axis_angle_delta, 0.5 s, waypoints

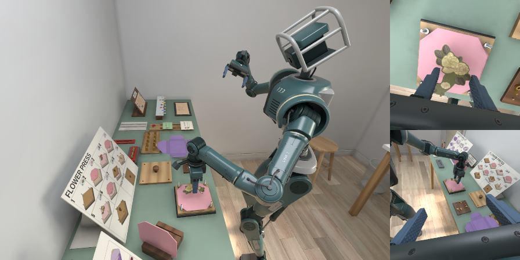R 337 -141 432, 11 87 -47, 92 9 39, 110. L 428 352 88, 0 1 -100, 38 -92 -1, 56. Base. Camera 300 993 754, 18 -84 -51, -97 -24 5

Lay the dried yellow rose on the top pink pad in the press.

right position: 0.0 0.0 0.0
left position: -0.4 -0.2 -3.8; rotation: 0.00 0.00 1.00 0.5; gripper: 5.5
